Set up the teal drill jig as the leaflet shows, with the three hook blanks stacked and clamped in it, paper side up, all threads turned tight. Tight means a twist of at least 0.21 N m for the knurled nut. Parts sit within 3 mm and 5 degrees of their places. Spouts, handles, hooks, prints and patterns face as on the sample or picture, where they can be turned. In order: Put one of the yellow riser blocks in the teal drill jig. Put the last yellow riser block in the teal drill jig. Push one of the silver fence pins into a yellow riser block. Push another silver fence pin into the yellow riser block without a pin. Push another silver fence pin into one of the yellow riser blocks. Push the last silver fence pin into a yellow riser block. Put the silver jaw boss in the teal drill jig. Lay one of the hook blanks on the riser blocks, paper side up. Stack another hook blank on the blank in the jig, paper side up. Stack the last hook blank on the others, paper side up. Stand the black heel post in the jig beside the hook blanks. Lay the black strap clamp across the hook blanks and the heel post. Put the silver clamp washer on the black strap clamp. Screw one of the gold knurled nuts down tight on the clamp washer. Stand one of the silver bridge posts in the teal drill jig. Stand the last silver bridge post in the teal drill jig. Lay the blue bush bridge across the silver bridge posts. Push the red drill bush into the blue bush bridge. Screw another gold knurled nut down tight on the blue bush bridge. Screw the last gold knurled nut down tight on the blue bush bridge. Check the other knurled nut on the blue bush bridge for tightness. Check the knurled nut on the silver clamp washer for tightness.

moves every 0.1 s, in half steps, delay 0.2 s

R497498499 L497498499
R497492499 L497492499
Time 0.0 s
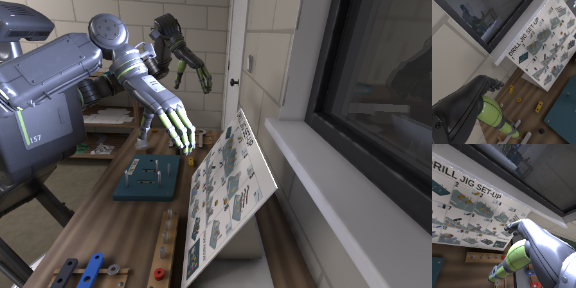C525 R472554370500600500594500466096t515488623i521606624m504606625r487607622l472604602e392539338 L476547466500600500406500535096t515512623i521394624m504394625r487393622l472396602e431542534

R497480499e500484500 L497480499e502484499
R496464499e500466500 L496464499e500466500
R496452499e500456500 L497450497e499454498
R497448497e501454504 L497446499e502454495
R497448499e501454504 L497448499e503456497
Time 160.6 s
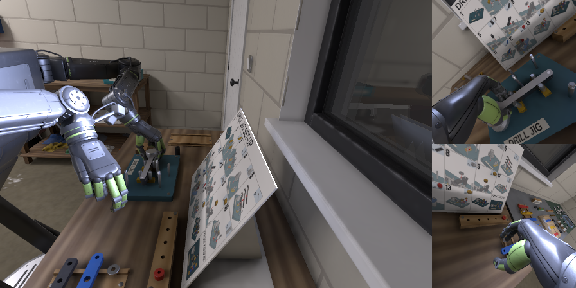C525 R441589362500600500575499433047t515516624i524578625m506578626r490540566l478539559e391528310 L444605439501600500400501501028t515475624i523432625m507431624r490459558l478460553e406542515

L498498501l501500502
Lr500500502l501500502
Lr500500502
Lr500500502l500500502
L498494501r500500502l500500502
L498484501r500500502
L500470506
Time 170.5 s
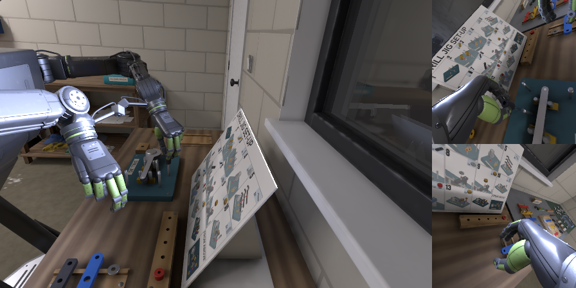C525 R441589362500600500575499433047t515516624i524578625m506578626r490540566l478539559e391528310 L462593426503600498427504568011t515468624i524442625m506442625r490457556l478459551e408536512

L498502501
L496502501
hold
hold
hold
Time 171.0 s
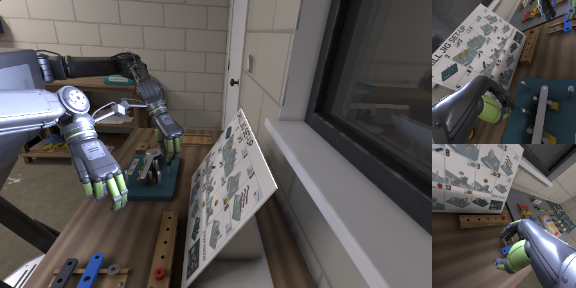C525 R441589362500600500575499433047t515516624i524578625m506578626r490540566l478539559e391528310 L462595426503600498427504568011t515468624i524442625m506442625r490457556l478459551e408537512

L499504503
L499512503
L496520501
L496524501
L498526501
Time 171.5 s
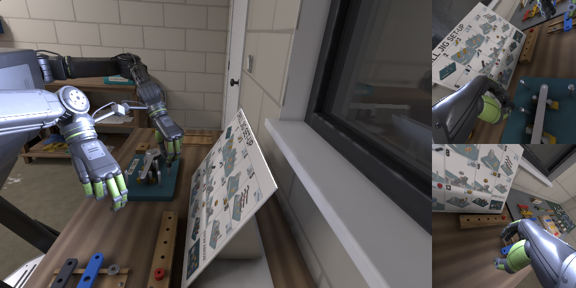C525 R441588362500600500575499433047t515516624i524578625m506578626r490540566l478539559e391528310 L462598426503600498427504568011t515468624i524442625m506442625r490457556l478459551e408539511

L498526501
L497524503
L497520503
L497514503
L496508501
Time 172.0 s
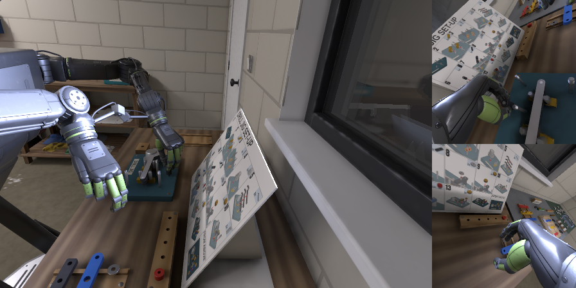C525 R441589362500600500575499433047t515516624i524578625m506578626r490540566l478539559e391528310 L462605426503600498427504568011t515468624i524442625m506442625r490457556l478459551e408543511

hold
hold
R494500496t500505500i500495500m500494500 Lt500492498i498505498m500505498
R491502486500502500500 Lt500497499i499502499m500502499
R485504474500508500500t500505500i500495500m500494500 Lt500501500i500499500m500499500
R480506465500518500500t500504500i500495500m500496500 L499496503t500503500i501497500m500497500
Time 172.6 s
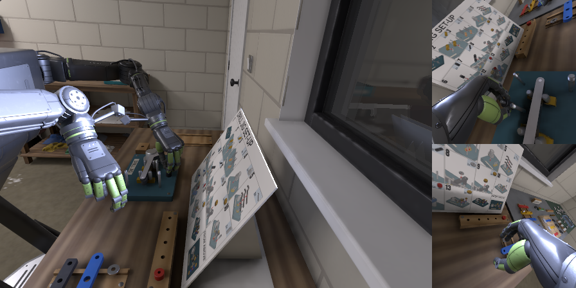C525 R441589362500600500575499433045t515517624i524577625m506576626r490540566l478539559e391528310 L462606426504600498427504568011t515468624i524442625m506441625r490457556l478459551e408544511

R482508466500528500500t500504500 L499490503t500505500i500495500m500495500
R485506474498534501500t500506499i499497499m500496499r500500499 L499480503t500514500i501484499m500484499r500500503l500500503
R488504479498536501500t500502500i500499500m500500499r501500500 L499464503t500510501i500486500m500486500r500501504l500501503
R490504482500536500500m500501500r500500501 L498454507i499491500m500492500r500502507l501502506
R490504484499538498500r500500501 L494456527e489468523
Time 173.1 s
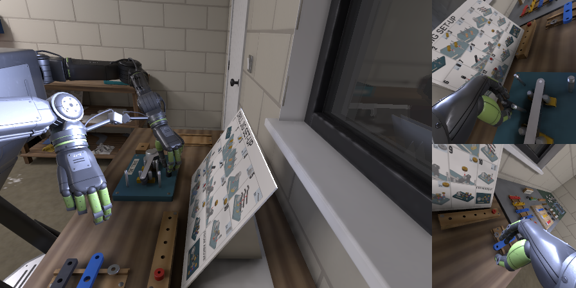C525 R437591353500600500560500420030t515524624i524569625m506569625r490540566l478539559e387530307 L462604426503600498427504568026t514475624i524434625m506433625r490458557l478459552e408543511

R489502485498538501500e515496512 L489466554500496500500t501500500r499500503l500500503e479476545
R489502487498536501500e515486512 L485476579500486500500r500500502l500500502e465486558
R492502488500536500500e513482513 L481482593500476500500r500500502e459490565
R492504488500536500500e511482513 L480486589500470500500e460492558
R491502486500538500500e511482513 L481488574501466502500l500500501e467492545
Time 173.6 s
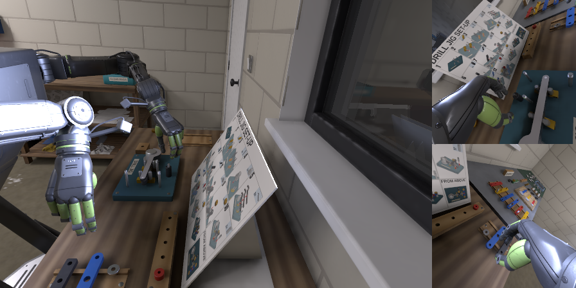C525 R435592348500600499530499405030t515525624i524569625m506570625r490540567l478539559e390529309 L461595436504600498424504564041t515481624i523425625m506425625r490459564l478460558e404537520

R491502486500538500500e510492511 L482492559501464502500
R493502485498536501500e509496508 L483490550501464502500
R493504485498536501500e510496509 L484492546501464502500
R494502487500536500500e508488510 L483492542502464499500
R492502490500536500500e507494508 L481494538500464500500
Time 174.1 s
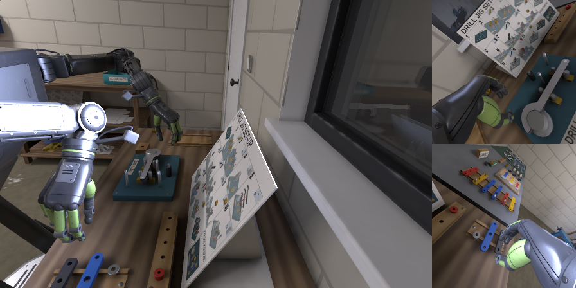C525 R433594345500600500495500400030t515525624i524569625m506570625r490540567l478539559e392526312 L456593456503600499407503537040t515481624i523425625m506425625r490459565l478461559e395535532

R492502488500536500500e506500506 L483494537501464502500
R492504488500538500500e506504504 L484494535501464502500
R494504487500538500500e502508499 L484494533501466502500
R494504487500536500500 L484494533501466502500
R492502488498536501500 L483494536501464502500
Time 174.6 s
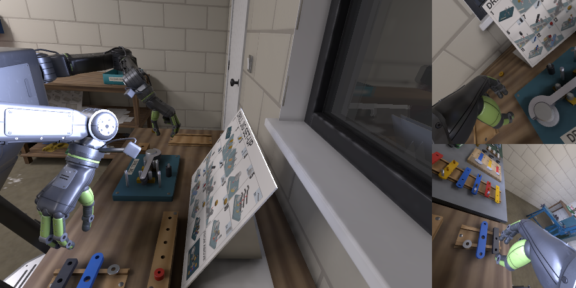C525 R432595341500600500461500408030t515525624i524569625m506570625r490540567l478539559e394525313 L452591466503600501400503504040t515481624i523425625m506425625r490459565l478461560e391535536

R492504488498536501500 L481494536500464500500
R492504490499536498500 L483494537500464500500
R492504490499538498500 L481496538501464502500
R492504488500538500500 L480496541501464502500e495494504
R494506487500536500500 L480496547500464500500e487490511
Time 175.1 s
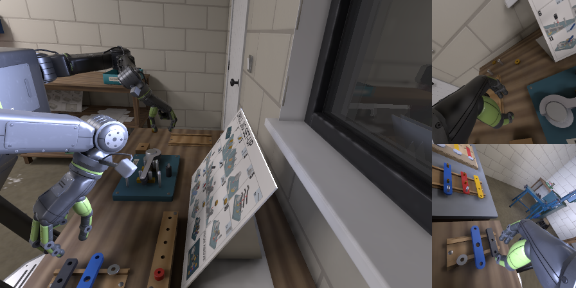C525 R430597338499600499433499426030t515525624i524569625m506570625r490540567l478539559e393528312 L448590476502600501404502471040t515481624i523425625m506425625r490459565l478461560e389534538

R494504489500536500500 L478494552500464500500e485496511
R492504490500536500500 L474496560501464502500
R492504490499536498500 L473494568499466503500
R492510488500536500500 L469498582499468503500
R492508488500536500500 L466494592500474500500
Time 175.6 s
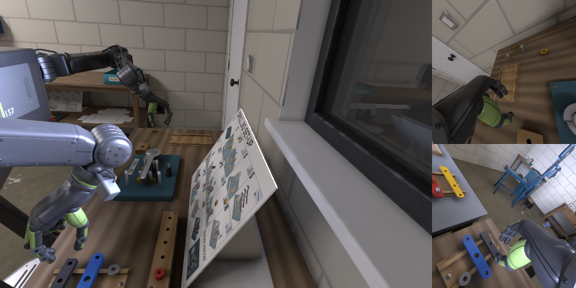C525 R429599335499600500410499457030t515525624i524569625m506570625r490540567l478539559e392530310 L442589491500600501421501438040t515481624i523425625m506425625r490459565l478461560e383534543

R492508488500536500500 L469494589500484500500
R492512488500534500500 L473496577
R491518486500528500500 L481496551
R493520485499520498500 L489498529
R495518491 L496498512
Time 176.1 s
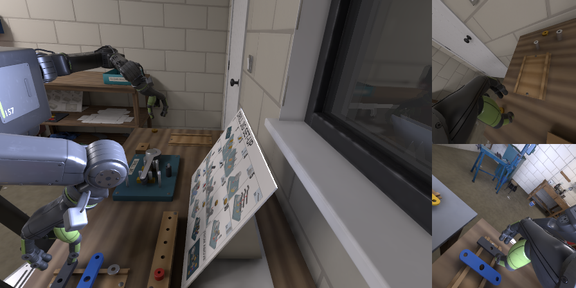C525 R427602332499600500401499486030t515525624i524569625m506570625r490540567l478539559e389533308 L435589511500600500433500426040t515481624i523425625m506425625r490459565l478461560e368536552

R497512497500502500500
R497504499
hold
R498498501
hold
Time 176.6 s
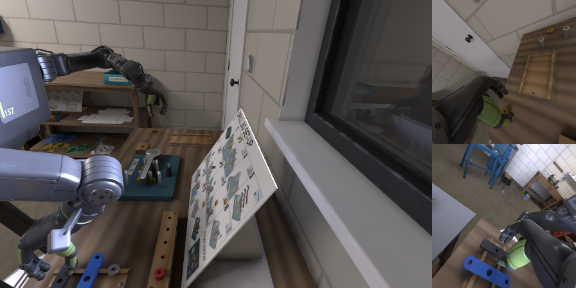C525 R426606330499600500400499495030t515525624i524569625m506570625r490540567l478539559e388535307 L434588515500600500432500426040t515481624i523425625m506425625r490459565l478461560e364536554

hold
hold
hold
L497498499
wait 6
R498506501
R499514498
R499524498499500498500
R500530500
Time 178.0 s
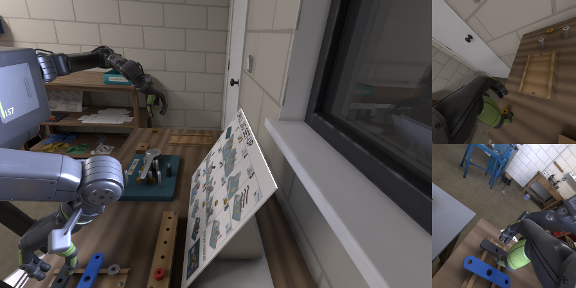C525 R426607330499600500400499495030t515525624i524569625m506570625r490540567l478539559e389535307 L434588515500600500432500426040t515481624i523425625m506425625r490459565l478461560e365536554

R498524501
R497512499
hold
R498500501
hold
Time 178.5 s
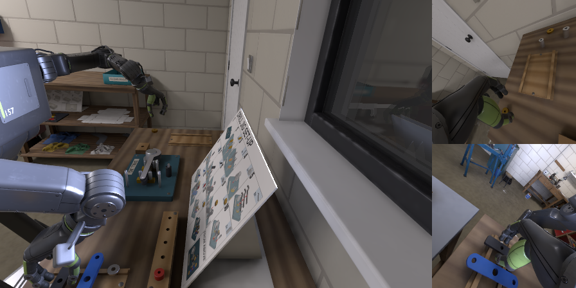C525 R427613329500600500400500495030t515525624i524569625m506570625r490540567l478539559e390537308 L434588515500600500432500426040t515481624i523425625m506425625r490459565l478461560e365536554

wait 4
Rt500505500i500495500m500495500
hold
Rt500505500i500494500m500495500
Rt500503499i499498499m500498499r500500499
Rt501513496i499494498m500494497r500500498l501500499
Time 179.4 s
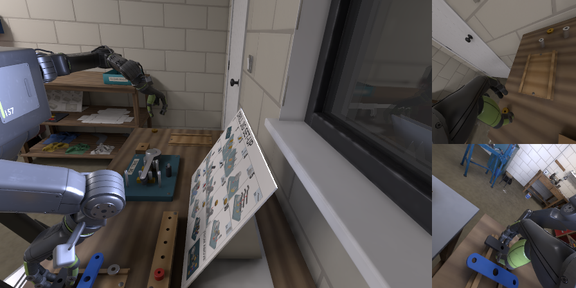C525 R427613329500600500400500495021t515529625i524564626m506565625r490540567l478539559e390537308 L434588515500600500432500426040t515481624i523425625m506425625r490459565l478461560e365536554

Rt502522492i498489496m499490496r500500497l501500497
R498492501t502524491i498488496m499489496r500500497
R498486501t502524491i498487496r500500497l500500497e501486502
R500474506t502523492r500500497e500486500 Le501492497
R501458516t502522492r500500497l500501498e501486502 L498498501
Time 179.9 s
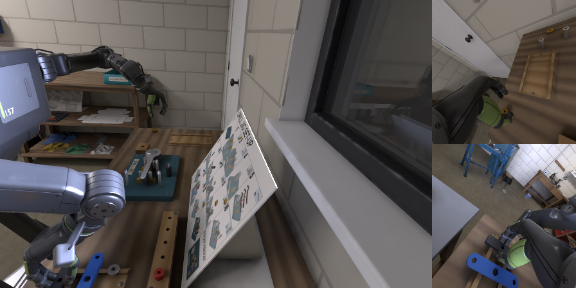C525 R427612329500600500400500495017t515532623i523563625m506563625r490540563l479539556e390537308 L434588515500600500432500426040t515481624i523425625m506425625r490459565l478461560e365536554

R505448539502498499500t502521493i499489497m500490496r500500497l501501498e510480509
R511446568502490499500t502519494i499490497m500491497r500500497l500501498
R514452590500480500500t502517494m500492497l500501498
R516460598498474501500t501515495i498491497r500501498l500501498
R517468600500468500500t501514496i498492498m500493497
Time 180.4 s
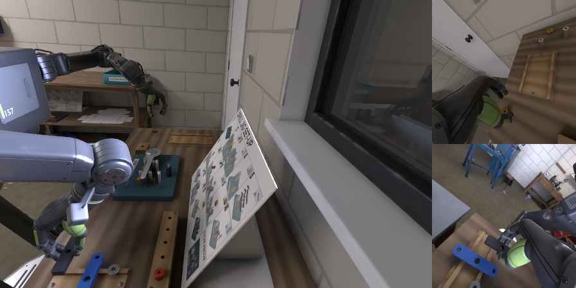C525 R429601340500600500401500490017t515532624i524563625m506564625r491540559l479541553e392532310 L434588515500600500432500426040t515481624i523425625m506425625r490459565l478461560e365535553

R516474598500464500500t501513496i499493498l500501499
R514478592500464500500m499494497r499501499e550478574
R516480585502464499500e543464578
R516484579502464499500t501513496r499501499e539474578
R518486576500464500500r500502499
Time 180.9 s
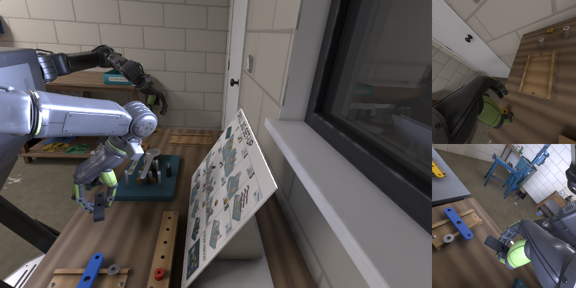C525 R434594368500600500410500456017t515531624i524563625m506563625r490541557l478542551e408525331 L434589515500600500432500426040t515481624i523425625m506425625r490459565l478461560e365535554

R516488573500464500500
R516488571502464499500t501514496
R516490566502462499500
R516492564502462499500
R517494562500464500500
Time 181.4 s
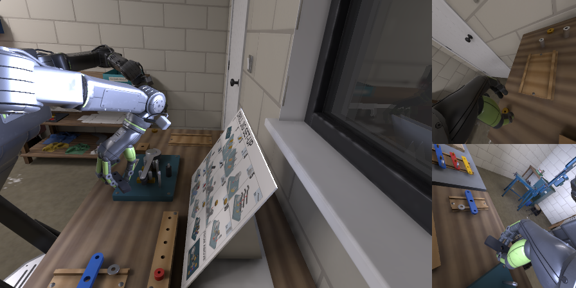C525 R439591389500600500430500428017t515531624i524563625m506563625r490543556l478542551e416523350 L434589515500600500432500426040t515481624i523425625m506425625r490459565l478461560e365535554

R516492560499464498500
R517494557501464497500
R517494556502464499500
R516496554500464500500
R517496551499462498500
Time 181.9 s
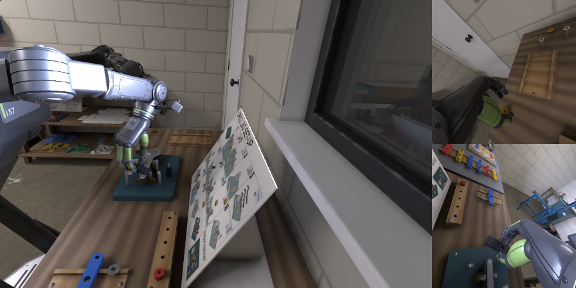C525 R445590405500600500458500409017t515531624i524563625m506563625r490543556l478542551e418524367 L434589515500600500432500426040t515481624i523425625m506425625r490459565l478461560e365535554

R519498549501462497500
R519500549502464499500
R520502546502466499500
R520504542500468500500e498522539
R517506532499476498500e501532529
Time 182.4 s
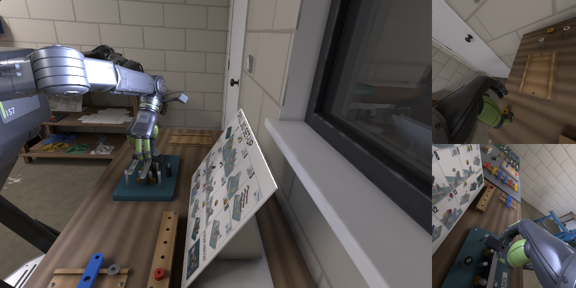C525 R450591419500600500491500400017t515531624i524563625m506563625r490543556l478542551e418524380 L434589515500600500432500426040t515481624i523425625m506425625r490459565l478461560e365535553

R513510525501486497500e501532521
R510508516502492499500e501530516
R504506507e501526510
R500502500e501516504
hold
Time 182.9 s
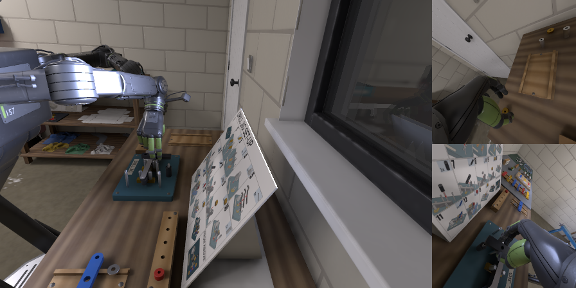C525 R454593426500600500505500400017t515531624i524563625m506563625r490543556l478542551e418531385 L434589515500600500432500426040t515481624i523425625m506425625r490459565l478461560e365535553

hold
hold
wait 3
R498498494
hold
hold
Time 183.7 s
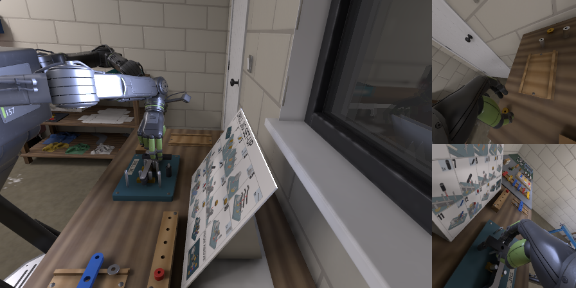C525 R454594426500600501504501400017t515531624i524563625m506563625r490543556l478542551e419533385 L434589515500600500432500426040t515481624i523425625m506425625r490459565l478461560e365535553

Ri499492497m500494498
hold
hold
Rt502515495
Rt502516495
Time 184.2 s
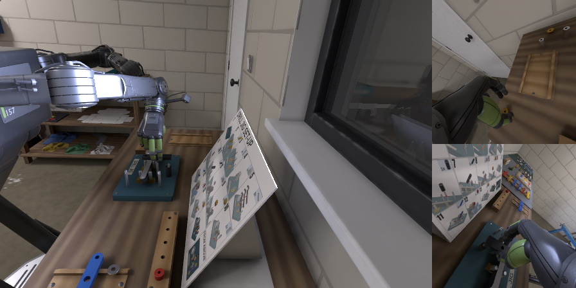C525 R454594426500600501504501400017t515531624i524563625m506564625r490543556l478542551e419533385 L434589515500600500432500426040t515481624i523425625m506425625r490459565l478461560e365535553

Rm500493498
Ri498491498
R497496499m500493497
hold
hold
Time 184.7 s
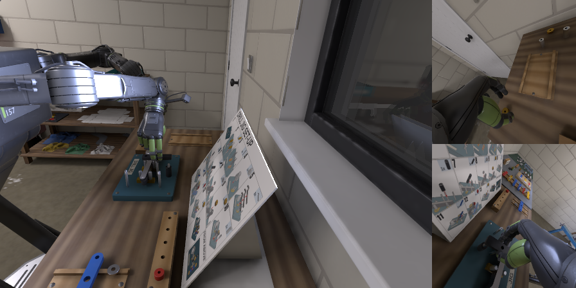C525 R454594426500600501504501400017t515531624i523563625m506564625r490543556l478542551e419533385 L434589515500600500432500426040t515481624i523425625m506425625r490459565l478461560e365535553

R497498499498502501500t502514496i499492497m499494498
R498500501t502513496i499493497
R500502500497504503500m500495498
R500504500497504503500
R497504499t502515495i499492497m500494497
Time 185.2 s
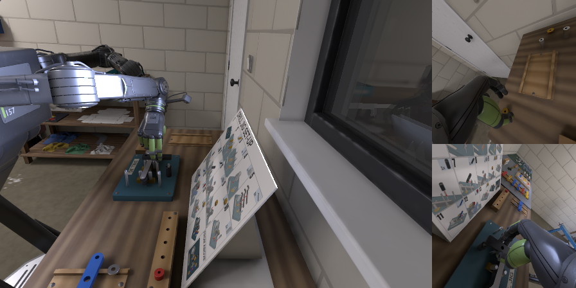C525 R454594426500600499503499400017t515531624i523563625m506563625r490543556l478542551e418533386 L434589515500600500432500426040t515481624i523425625m506425625r490459565l478461560e365535553

R497504497t502516495i499491497m499493497
R499504496t502517494i499490497m499492497
Rt502519494
R497502499i498489497m500491497
R497504499e501514502
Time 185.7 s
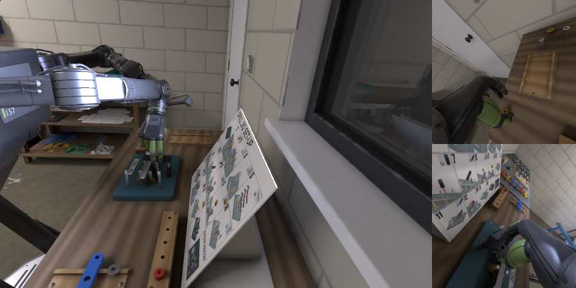C525 R454596426498600498502498400017t515531624i524563625m506563625r490543556l478542551e418535388 L434589515500600500432500426040t515481624i523425625m506425625r490459565l478461560e365535553

hold
hold
Rt502517495i499490497m500492497
hold
R497500499
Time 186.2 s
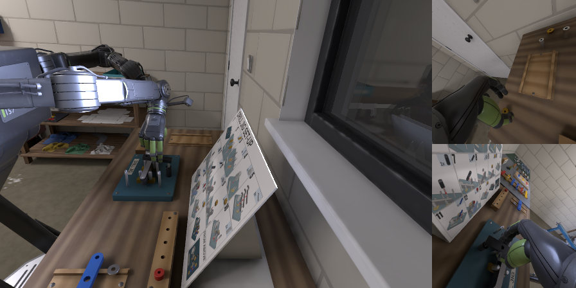C525 R455596426499600498502498400017t515531624i523563625m506563625r490543556l478542551e418536388 L434589515500600500432500426040t515481624i523425625m506425625r490459565l478461560e365535553

R497496499t502516495i499491497m499493498
R497492499t502515495
R497488499
R497488497
Rt502514496i499492498
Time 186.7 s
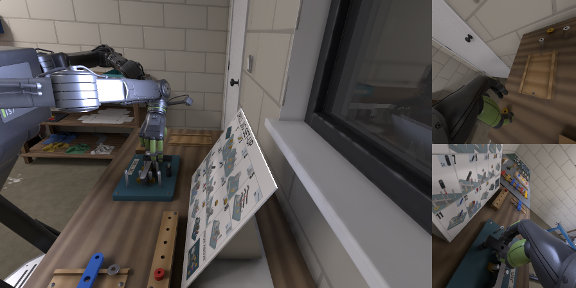C525 R455595426498600498502498400017t515531624i524563625m506563625r490543556l478542551e418535388 L434589515500600500432500426040t515481624i523425625m506425625r490459565l478461560e365535553

Rm500494498
hold
Rt501513496
Ri499493498
Rt501512497
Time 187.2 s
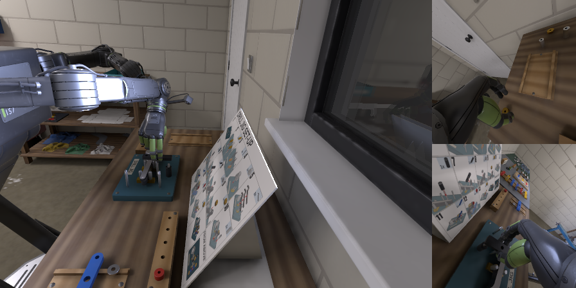C525 R454594426498600498502498400017t515531624i524563625m506564626r490543556l478542551e418535387 L434589515500600500432500426040t515481624i523425625m506425625r490459565l478461560e365535553

Rm500495498
Rt501511497
Ri499494498
hold
Rt501511497
hold
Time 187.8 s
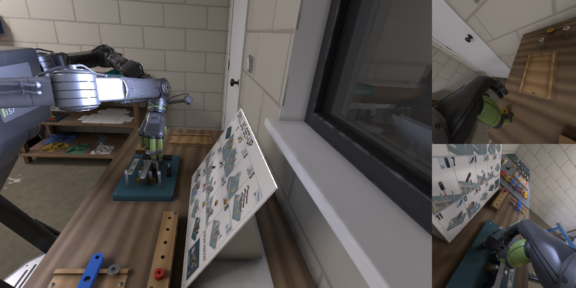C525 R454594426498600498502498400018t515531624i524563625m507563626r490543556l478542551e418535387 L434589515500600500432500426040t515481624i523425625m506425625r490459565l478461560e365535553

R497498499499498498500
R497500497
R497502497t502511497
R497504497
R497506499
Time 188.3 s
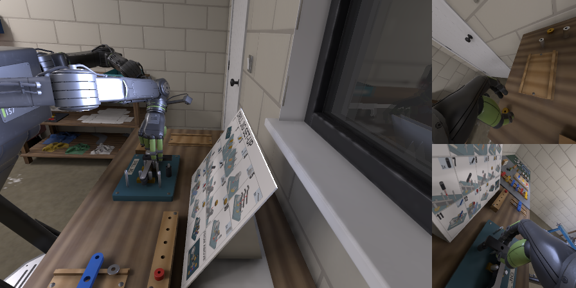C525 R454595426499600498503498400018t515531624i524563625m507563626r490543556l478542551e418535387 L434589515500600500432500426040t515481624i523425625m506425625r490459565l478461560e365535553

R497504499
R497504499
Rt501512497
R497504497i499493498m499495498
Rt501513496
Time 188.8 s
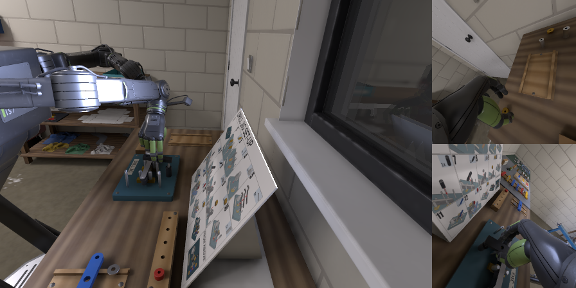C525 R455596426499600498503498400018t516531624i524563625m507563625r490543556l478542551e418536387 L434589515500600500432500426040t515481624i523425625m506425625r490459565l478461560e365535553

hold
hold
R497496497t501514496m500494498
R497492497i498492498
R497488499
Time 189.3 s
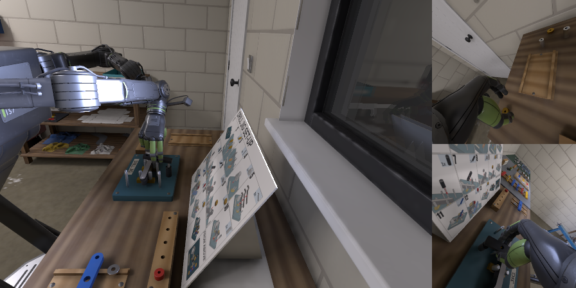C525 R455596426499600498503498400017t516531624i524563625m506563625r490543556l478542551e418536387 L434589515500600500432500426040t515481624i523425625m506425625r490459565l478461560e365535553

R497486499
hold
R497494497t501513496
Ri499493498
Rt501512497
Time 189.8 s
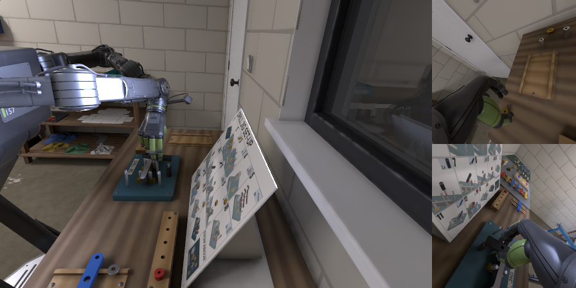C525 R454594426499600498503498400018t515531624i523563626m506563625r490543556l478542551e418535387 L434589515500600500432500426040t515481624i523425625m506425625r490459565l478461560e365535553

Rm500494498
hold
hold
Rt501511497i500494498m500495498
Rt501510497
hold
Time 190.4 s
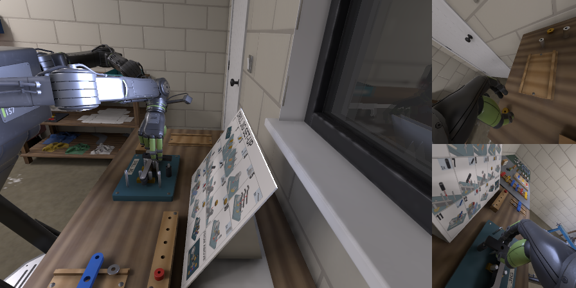C525 R454594426499600498503498400018t515531624i523563626m506563625r490543556l478542551e418535387 L434589515500600500432500426040t515481624i523425625m506425625r490459565l478461560e365535553

Ri499495498m499496498
hold
R497498497501498497500t501512497m499495498
R497498497502498493500t501514496i499493498m500494497
R497498497502498489500t501515495i499492498m500493497
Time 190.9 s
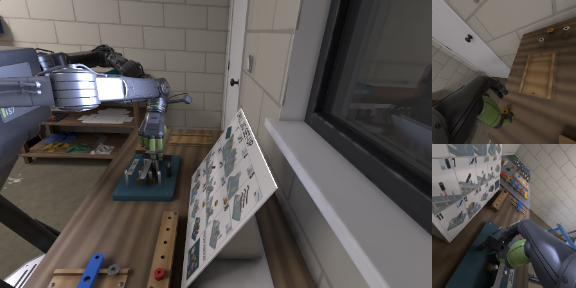C525 R454594426499600498503498400018t515530624i524563625m506564625r490543556l478542551e418535387 L434589515500600500432500426040t515481624i523425625m506425625r490459565l478461560e365535553

R495500498502498487500t501515495
R497502497502498489500
R497504497
R497504499e500514500
R497504499e501520502
